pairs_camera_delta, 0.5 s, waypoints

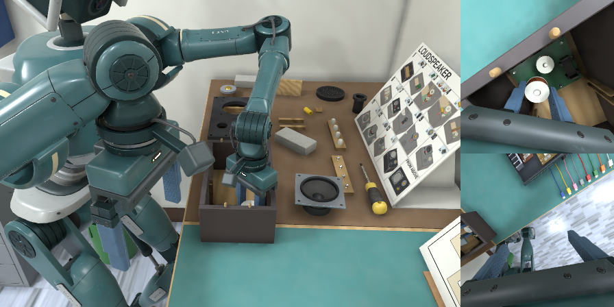R -100 85 486, 0 82 57, -38 53 -76, 110. L 44 121 903, 0 82 57, -69 -42 59, 42. Base. Camera 656, 0 -82 -57

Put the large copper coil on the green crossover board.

L: grip=+15 | base forward=+0 left=+0 turn_left=+0.0
